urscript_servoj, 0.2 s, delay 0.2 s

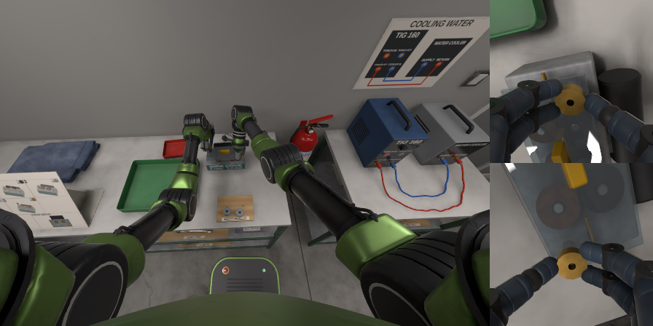R joints -21 54 27 20 -110 36, 649 24 960, 8 -2 -100, 97 -22 9, 17, tips 0 -19 144, 12 15 146, -12 15 145. L joints -2 30 71 8 -66 166, 698 190 962, -8 2 -100, 96 -26 -8, 18, tips 0 19 145, 12 -16 146, -12 -16 145. Torso joints 731. Base. Head 0 57. Camera 106 1 1724, 54 0 -84, 0 -100 0
servoj([-0.3647, 0.9429, 0.4663, 0.3404, -1.9154, 0.6237]) # right
rq_move(220) # right
set_thumb([0.000, -0.019, 0.144]) # right
set_index([0.012, 0.015, 0.146]) # right
set_middle([-0.012, 0.015, 0.145]) # right
servoj([-0.0305, 0.5224, 1.2310, 0.1476, -1.1514, 2.8888]) # left
rq_move(218) # left
set_thumb([0.000, 0.019, 0.145]) # left
set_index([0.012, -0.016, 0.146]) # left
set_middle([-0.012, -0.016, 0.145]) # left
set_torso([0.731])
set_base([0.000, 0.000, 0.0000])
set_head([0.0007, 0.9963])

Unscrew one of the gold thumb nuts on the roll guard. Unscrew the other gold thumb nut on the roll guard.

servoj([-0.3480, 0.8518, 0.6475, 0.4784, -1.8712, 0.9506]) # right
rq_move(205) # right
set_thumb([0.000, -0.022, 0.144]) # right
set_index([0.012, 0.019, 0.146]) # right
set_middle([-0.012, 0.018, 0.145]) # right
servoj([-0.0054, 0.5398, 1.2104, 0.3383, -1.2325, 2.5300]) # left
rq_move(203) # left
set_thumb([0.000, 0.023, 0.145]) # left
set_index([0.012, -0.020, 0.146]) # left
set_middle([-0.012, -0.020, 0.145]) # left
set_base([0.000, 0.000, -0.0003])
set_head([-0.0017, 0.9941])
